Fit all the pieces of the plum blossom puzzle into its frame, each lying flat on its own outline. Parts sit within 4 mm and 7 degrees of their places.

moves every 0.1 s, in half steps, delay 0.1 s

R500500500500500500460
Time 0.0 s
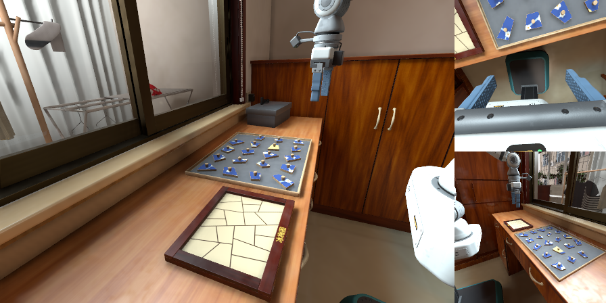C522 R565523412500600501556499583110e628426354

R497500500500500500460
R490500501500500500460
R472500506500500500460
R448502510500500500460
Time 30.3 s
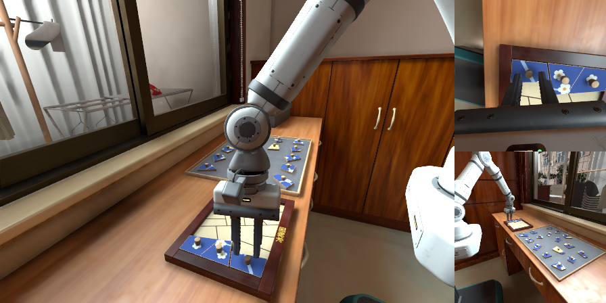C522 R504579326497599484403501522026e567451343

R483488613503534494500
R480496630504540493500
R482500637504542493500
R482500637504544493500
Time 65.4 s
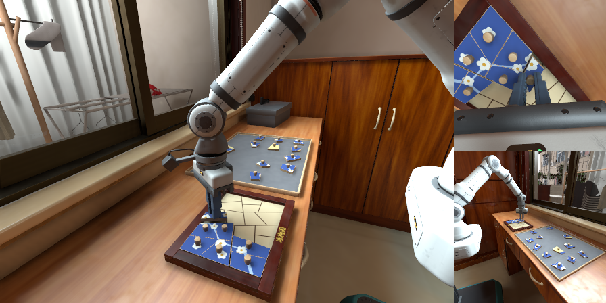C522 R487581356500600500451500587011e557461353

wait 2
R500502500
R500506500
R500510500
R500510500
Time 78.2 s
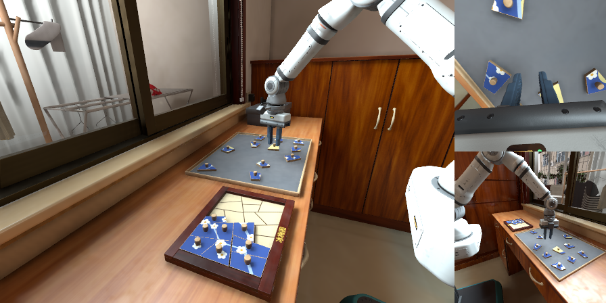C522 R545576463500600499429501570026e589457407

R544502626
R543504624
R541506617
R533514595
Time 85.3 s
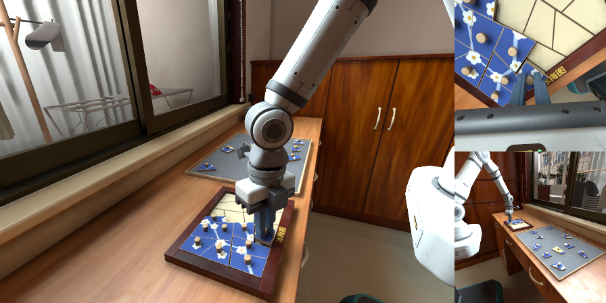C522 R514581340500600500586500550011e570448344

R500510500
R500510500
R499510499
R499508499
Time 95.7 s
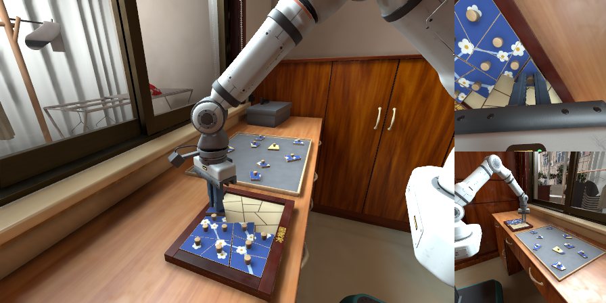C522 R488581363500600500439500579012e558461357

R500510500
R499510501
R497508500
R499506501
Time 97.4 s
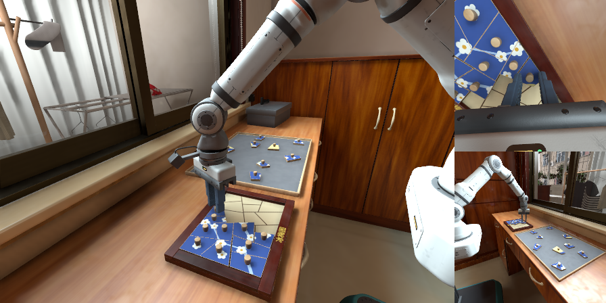C522 R488581364500600500440500580026e557461357

R506472568500524500500
R507482598500534500500
R509492622500542500500
R510500632500548500500
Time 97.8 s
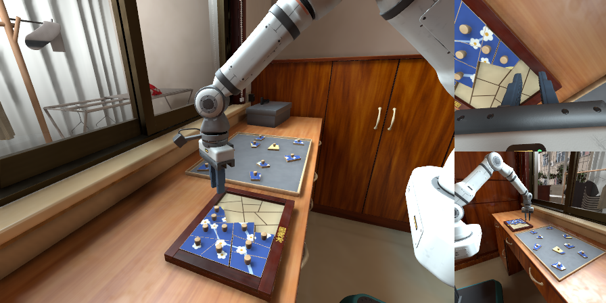C522 R489576379500600500455500589026e560459363

R511500636500548500500
R510500634501548499500
R510498634501548499500
R510500634501548499500
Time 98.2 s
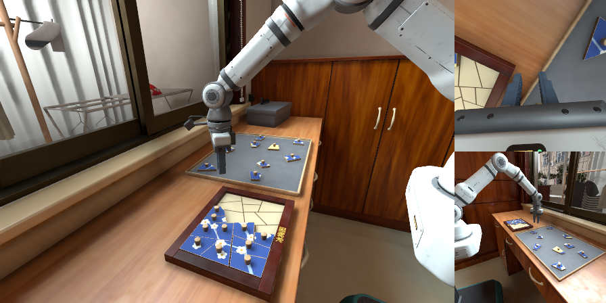C522 R491576407500600500488500599026e561462377

R510500637501548501500
R510500637501548501500
R510500634500548500500
R510500634501548499500
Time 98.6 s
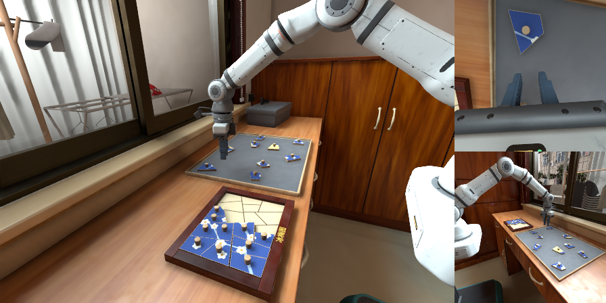C522 R493576434500600500521500598026e562469391

R510500634503548500500
R510502634501548501500
R510504632500546500500
R509510616500542500500
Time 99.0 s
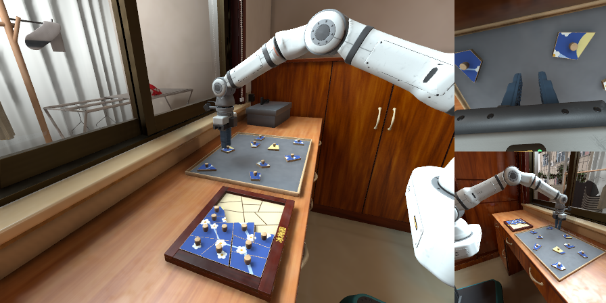C522 R495576461500600500553500585026e563482405

R506518591503532500500
R503520559503522500500
R501518533
R501514513500504500500
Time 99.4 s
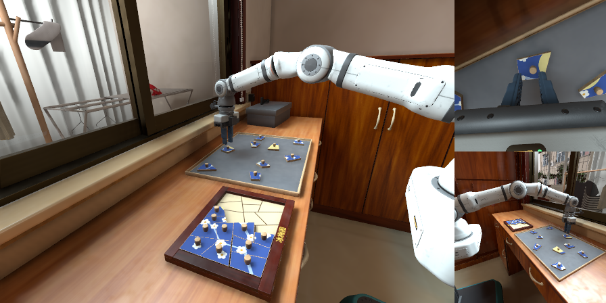C522 R496579478500600500569500572026e563500415

hold
hold
hold
R499504499
R499510499
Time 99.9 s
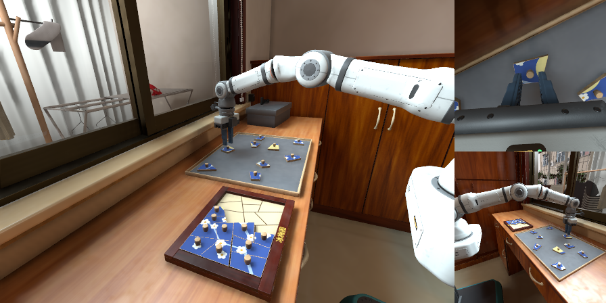C522 R496580479500600500570500572026e563503416

R500518500
R500522500
R500520500
R500514500
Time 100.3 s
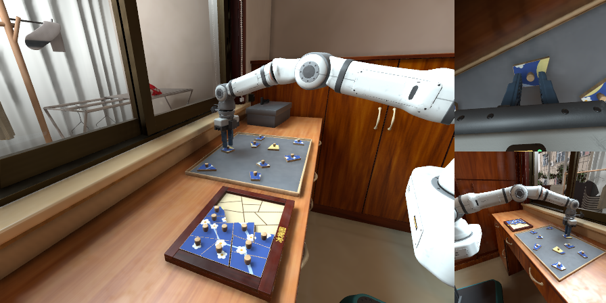C522 R496584479500600500570500572026e562504417

hold
hold
hold
R500500500500500500474
hold
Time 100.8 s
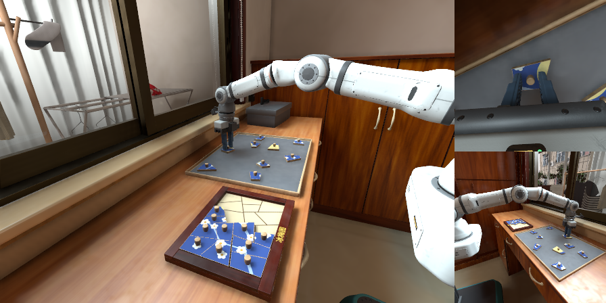C522 R496586479500600500570500572026e562505417

hold
hold
hold
hold
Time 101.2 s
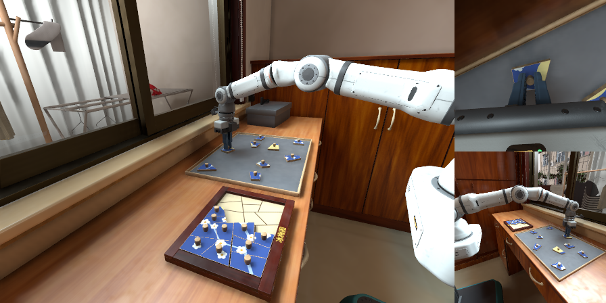C522 R496586479500600500570500572011e562506417

R501498499
R501490499
R500480497
R500468489500498500500
R500458475500496500500
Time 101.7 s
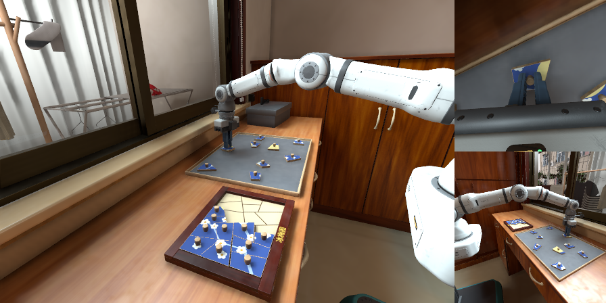C522 R496583478500600500570500572011e562504416

R501456445500490500500
R503458412500484500500
R504472383500478500500
R504482366500476500500
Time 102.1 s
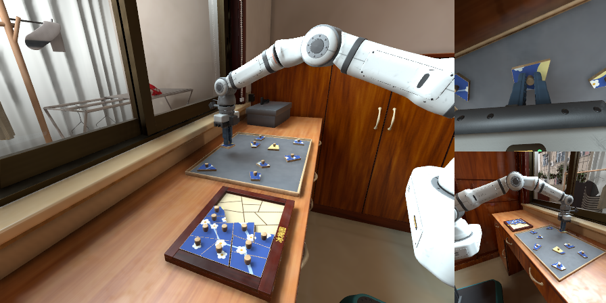C522 R496575465500600500563500577011e563489410

R504494360500476500500
R504496357499476499500
R504500357499474499500
R504500357499474499500
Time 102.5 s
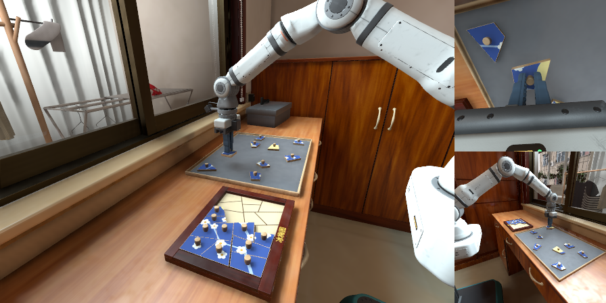C522 R497574437500600501549499587011e565470395

R503500359497474500500
R504498360499474501500
R504498360500474500500
R504498357500474500500
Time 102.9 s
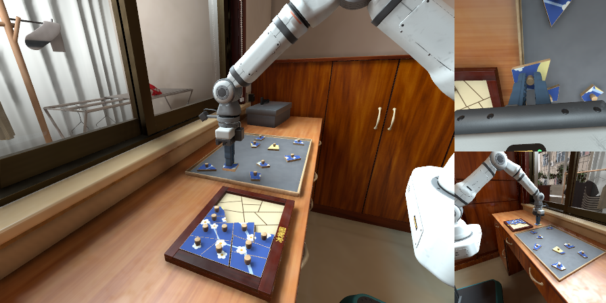C522 R498574409500600501532500595011e565460381

R503500359499476499500
R504500360499476499500
R503500364499476499500
R503500373497476500500
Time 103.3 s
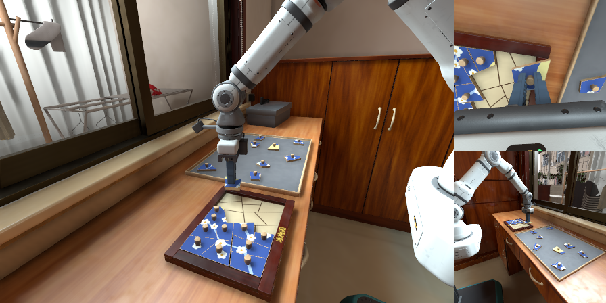C522 R498574380500600501515499599011e566454366

R501506397499480501500
R503514426499486501500
R501522459
R500526483499498499500
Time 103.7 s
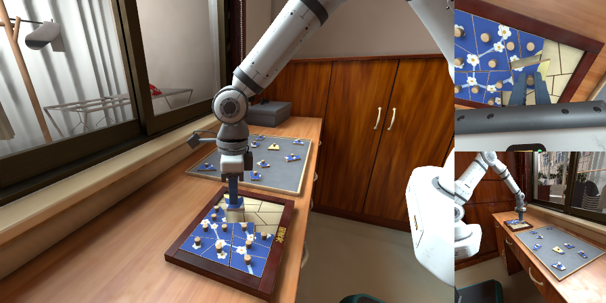C522 R499576361500600500503500600011e566452356

R500524497
R500518500
R500510500
hold
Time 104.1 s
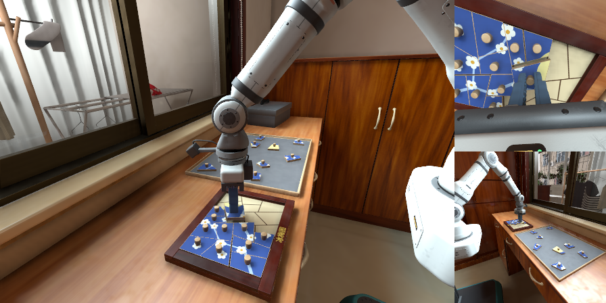C522 R499580360500600500503500600011e563455355

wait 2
R501500501
R501502501
R501506501
R500510500
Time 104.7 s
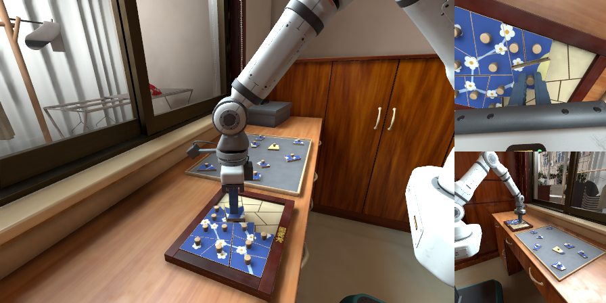C522 R499581360500600500503500600011e563455355

R500510500
R499510499
R500508497
R500506497
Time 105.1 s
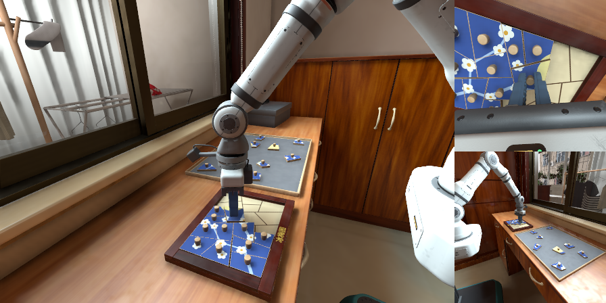C522 R499583360500600500503500600011e562456355

R499504499
R500502500
hold
hold
R500502500500500500515
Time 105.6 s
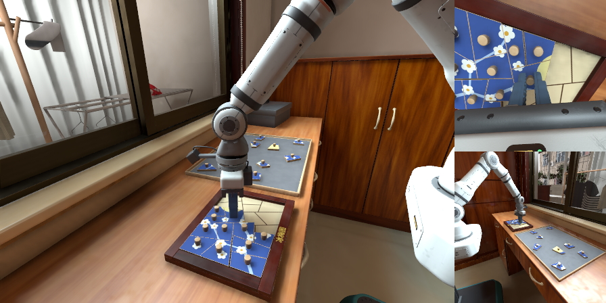C522 R499584360500600500503500600011e561456355

hold
hold
hold
hold
hold
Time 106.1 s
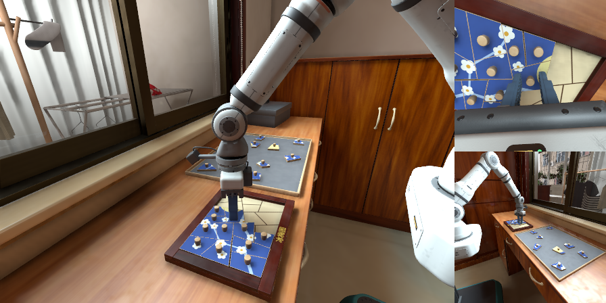C522 R498584360500600500503500600026e561457355

R500494500
R500486500
R503474506
R504466516500504500500
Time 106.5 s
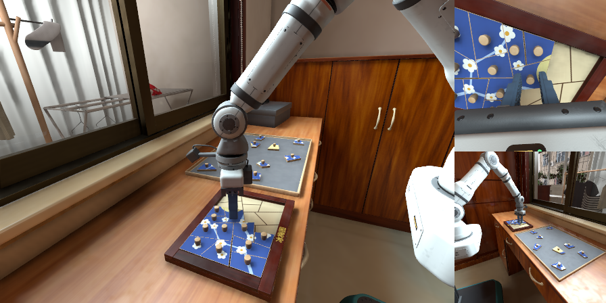C522 R498583360500600500503500600026e562456355

R509466540500510500500
R516472569500518500500
R524482600500526500500
R527490623500532500500
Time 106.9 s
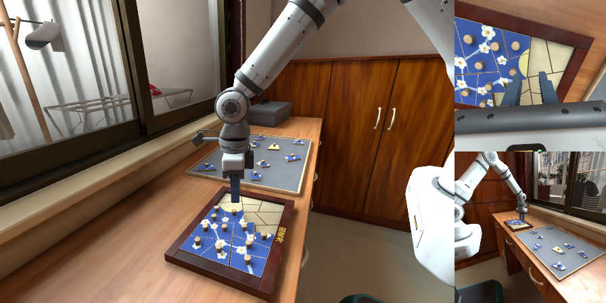C522 R501576370500600500511500599026e566452359

R530498634500536500500
R528500639500536500500
R531500639501536501500
R531500639503536500500
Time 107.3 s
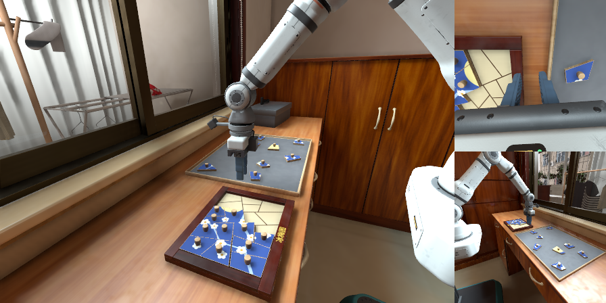C522 R507576397500600499535501594026e569452372

R531500639501536499500
R530500640501534499500
R530500640500534500500
R531500639500536500500
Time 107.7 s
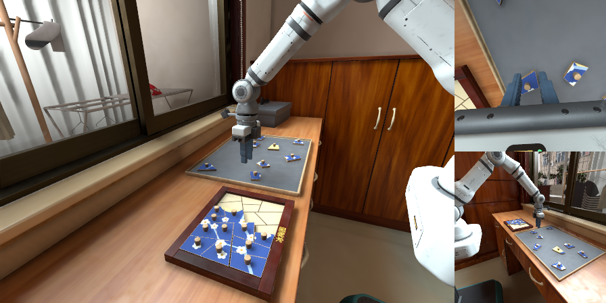C522 R513576425500600500557500582026e572455386

R531500639501536499500
R531500639503536500500
R531498639503536500500
R531500639501536501500
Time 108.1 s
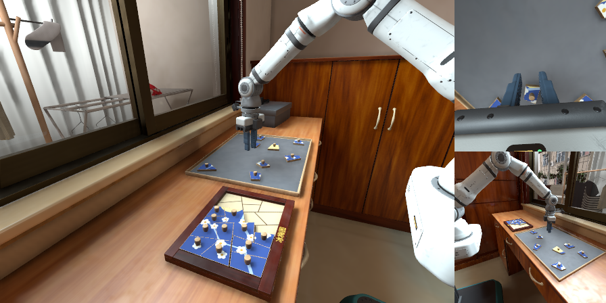C522 R519576453500600500576500565026e575462400

R530502637500534500500
R530506634500534500500
R526510619501530499500
R521518595503524500500
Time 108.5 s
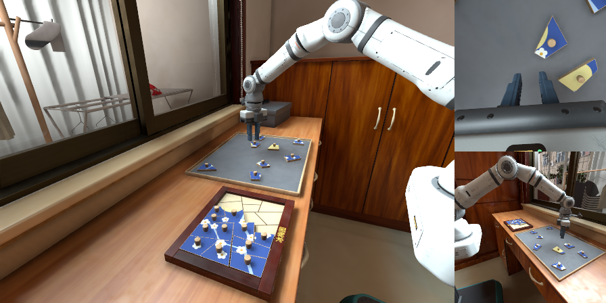C522 R525576481500600499589501545026e578474415

R513522561503516500500
R506520531
R503512511500502500500
hold
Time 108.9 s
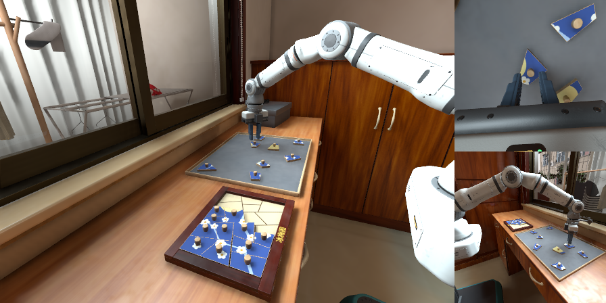C522 R528580492500600500593500536026e579485423

hold
R499500499
hold
hold
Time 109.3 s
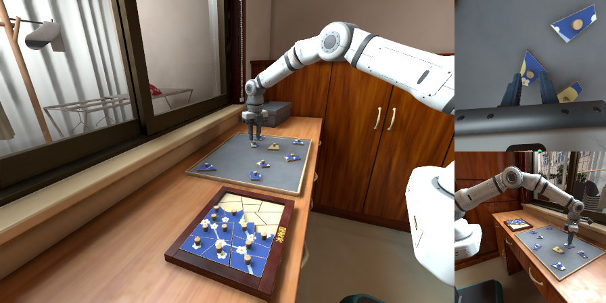C522 R528581492500600500593500536026e579485423

hold
R500504500
R500510500
R500518500
R500520500
R500518500
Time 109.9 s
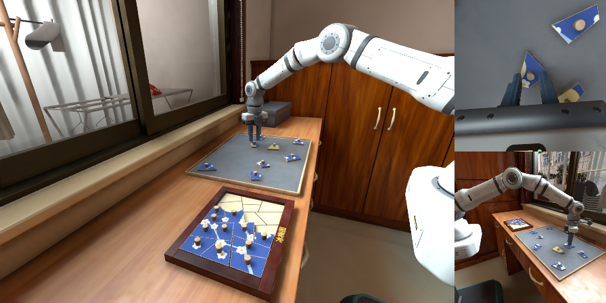C522 R528583492500600500593500536026e579487423

R500514500
hold
hold
hold
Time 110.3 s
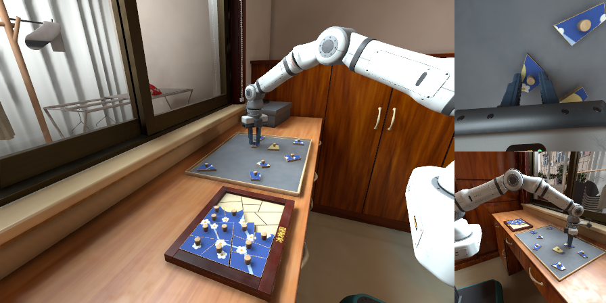C522 R528586492500600500593500536026e578488424

R501500499500500500474
hold
R500500500
hold
hold
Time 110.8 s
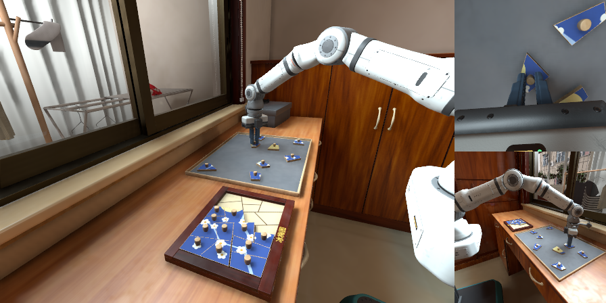C522 R528586492500600500593500536012e578488424

hold
R500498500
R500492500
R501482499
R499468490500496500500
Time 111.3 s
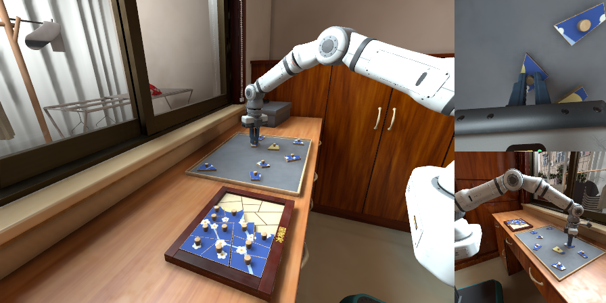C522 R528585492500600500593500536011e578488424

R494458475500490500500
R484454448500478500500
R477460418500464500500
R470472391500452500500
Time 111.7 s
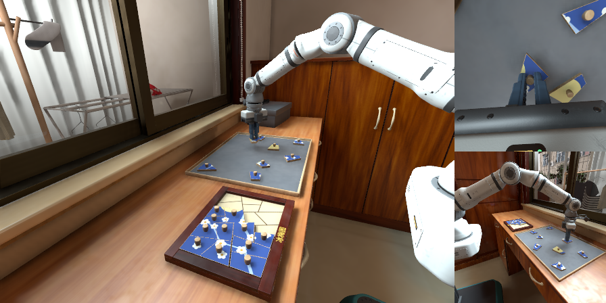C522 R526577485500600500589500546011e579481420

R467484374500446500500
R465492369500444500500
R463496367500442500500
R463500367497442500500
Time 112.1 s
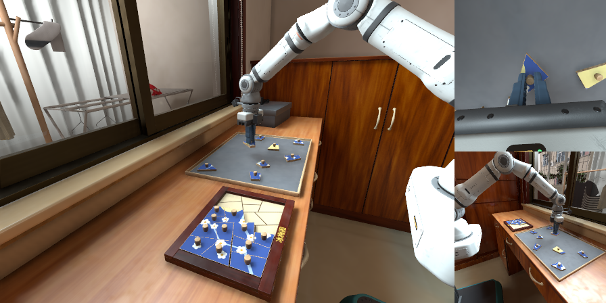C522 R519574460500600501566499575011e576467407

R466500367497442500500
R465500369499442499500
R465498369500442500500
R463498367499442501500
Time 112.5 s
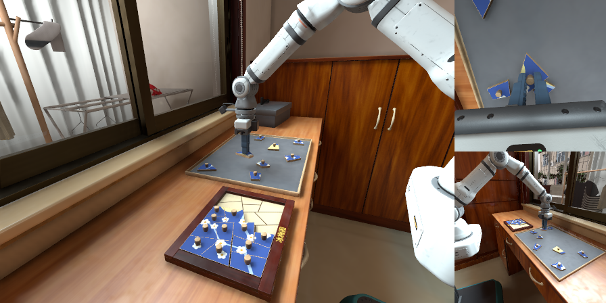C522 R511574433500600501530499595011e573459393

R465500369499442501500
R465500369500442500500
R465500369499442499500
R463498373497444500500
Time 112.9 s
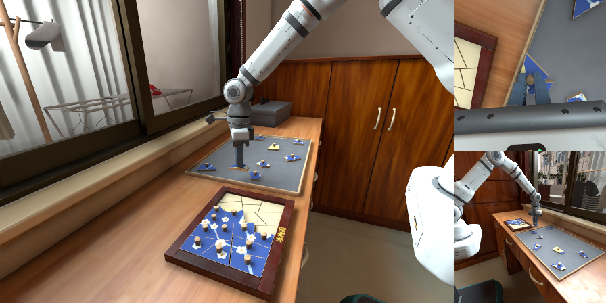C522 R504574406500600501490499599011e569455379

R467500380497448500500
R474506404500458500500
R482514431500470500500
R489522463499482501500
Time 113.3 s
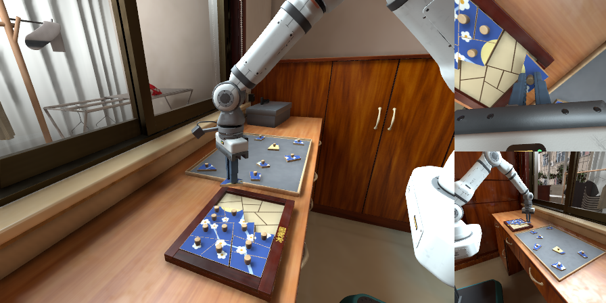C522 R498575384500600501458499591011e566454368

R494526483
R499524496
R500518500
R501510501
